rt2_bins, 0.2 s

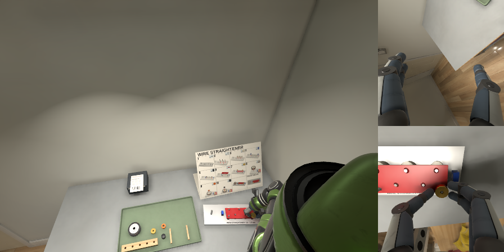R 304 -567 861, 0 -1 -100, -42 -91 1, 27, tips 0 -22 145, 12 21 146, -12 22 147. L 401 276 1104, 73 13 -67, -66 -12 -74, 126, tips 0 75 145, 12 -74 147, -12 -74 147. Base. Camera 105 -46 1838, 67 -39 -63, -51 -86 0

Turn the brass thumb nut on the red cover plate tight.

0 127 128 128 128 128 208 199 128 128 128 128 128 128 128 128 128 128 128 128 128 128 128 0 128 128 128 128 128 128 128 128 128 128 128 128
